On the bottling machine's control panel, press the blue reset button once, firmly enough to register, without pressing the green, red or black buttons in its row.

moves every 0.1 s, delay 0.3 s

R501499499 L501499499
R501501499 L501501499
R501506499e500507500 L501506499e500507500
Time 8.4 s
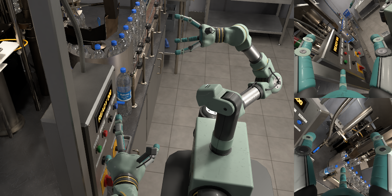C539 R533652535400507507504465594142t500418647i571541647m429541647e636702524 L487663399500515599597524497142t500582647i571459647m429459647e465716317

R502513499e500514500 L502513499e500515500
R502522499e500523500 L502522499e501523499
R502527499e500528500 L502528499e501529499
R501531499e500532500 L501532499e501533499
R501532499e500532500 L501532499e500534500
R501530499e500531500 L501530499e500531500
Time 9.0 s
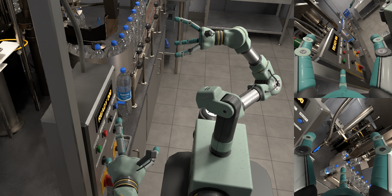C539 R533656535400507507504465594142t500418647i571541647m429541647e636705524 L487667399500515599597524497142t500582647i571459647m429459647e465719316

R501530499e500531500 L501530499e500531500
R501530499e500531500 L501530499e500532500
R502528499e500529500 L501528499e500529500
R502527499e500528500 L501527499e499529501
R502528499e500529500 L502528499e499529501
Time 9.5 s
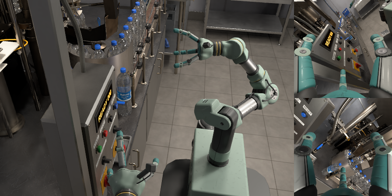C539 R533668535400507507504465594142t500418647i571541647m429541647e636718524 L487680399500515599597524497142t500582647i571459647m429459647e466732316

R501529499e499530501 L502529499e499531501
R501528499e499529501 L501528499e500530500
R501524499e499525501 L501524499e499525500
R501517499e499519501 L501517499e499518501
hold
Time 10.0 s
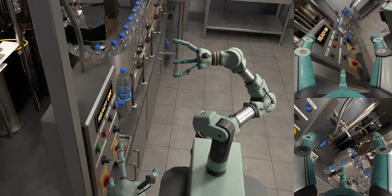C539 R533680535400507507504465594142t500418647i571541647m429541647e636730524 L487691399500515599597524497142t500582647i571459647m429459647e466744316

hold
hold
hold
Rt500502501i499500500m501500500
Rt500524508i489495505m510494505
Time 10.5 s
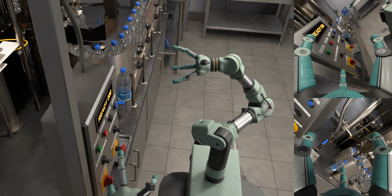C539 R533687535400507507504465594142t500418647i571541647m429541647e636737524 L487698399500515599597524497142t500582647i571459647m429459647e465751317

Rt500557510i469485510m529483510
Rt500584498i457479509m541476510
Rt500589477i458480505m541476505
Rt500558476i467483500m533480500
Rt500527484
Rt500509493i493496499m506496499
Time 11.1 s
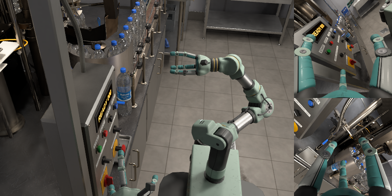C539 R533687535400507507504465594055t500488654i539526657m459524657e636737524 L487698399500515599597524497142t500582647i571459647m429459647e465751317

Rt500498501i496497495m509495494
Rt500488507i496495483m505498482
Rt500474514i498495464m502500464
Rt500475511i504498459m494504462
Rt500480508i507503470m492505471
